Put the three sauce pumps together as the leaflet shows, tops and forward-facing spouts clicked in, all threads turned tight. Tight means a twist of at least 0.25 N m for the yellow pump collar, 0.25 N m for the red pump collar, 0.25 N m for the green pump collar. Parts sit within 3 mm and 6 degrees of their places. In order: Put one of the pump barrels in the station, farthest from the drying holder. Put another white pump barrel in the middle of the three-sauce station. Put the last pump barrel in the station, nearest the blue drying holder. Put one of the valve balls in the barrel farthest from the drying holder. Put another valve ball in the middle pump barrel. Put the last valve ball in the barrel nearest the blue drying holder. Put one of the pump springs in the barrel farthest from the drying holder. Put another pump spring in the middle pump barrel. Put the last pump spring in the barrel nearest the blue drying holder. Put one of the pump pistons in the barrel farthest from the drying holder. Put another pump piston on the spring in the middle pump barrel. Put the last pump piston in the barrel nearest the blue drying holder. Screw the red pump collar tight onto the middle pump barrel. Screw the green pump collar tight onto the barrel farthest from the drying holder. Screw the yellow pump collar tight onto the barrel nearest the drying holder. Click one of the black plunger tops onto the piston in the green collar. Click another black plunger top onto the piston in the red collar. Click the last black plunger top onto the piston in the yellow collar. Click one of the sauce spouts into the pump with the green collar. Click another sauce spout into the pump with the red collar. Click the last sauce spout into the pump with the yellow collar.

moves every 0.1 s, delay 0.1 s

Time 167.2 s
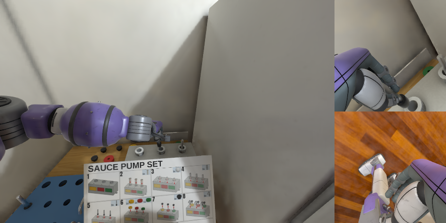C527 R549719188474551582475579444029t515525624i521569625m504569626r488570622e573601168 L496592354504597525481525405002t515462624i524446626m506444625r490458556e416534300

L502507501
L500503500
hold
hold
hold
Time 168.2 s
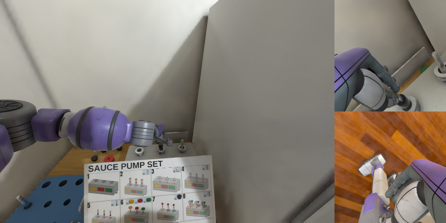C527 R549719188474551582475579444029t515525624i521569625m504569626r488570622e573601168 L497596354505597525481526405002t515462624i524446626m506444625r490458556e418536301

L500502498
L499502496
L499501495e498498499
L499502495e498497499
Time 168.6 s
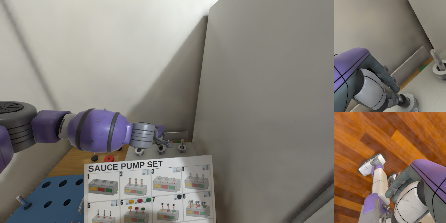C527 R549719188474551582475579444029t515525624i521569625m504569626r488570622e573601168 L496597353505597525481526405002t515462624i524446626m506444625r490458556e418537301

L500502499497500500500
L500503503493500501500
L501501506490500502500
L502500507489500502500
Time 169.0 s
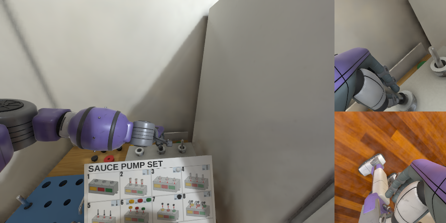C527 R549719188474551582475579444029t515525624i521569625m504569626r488570622e573601168 L496598353504598519481520404002t515462624i524446626m506444625r490458556e418536301

L502500508489500502500
L501501507490500502500
L501502506491500501500
L501504505
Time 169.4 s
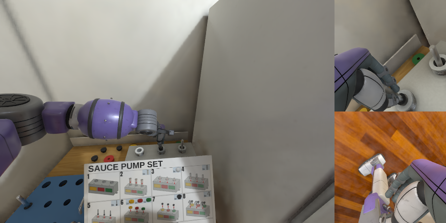C527 R549719188474551582475579444029t515525624i521569625m504569626r488570622e573601168 L497599355500600504481504402002t515462624i524446626m506444625r490458556e422534303

L501505503498500501500
L500505502499500501500
L500505502499500500500
L500506501
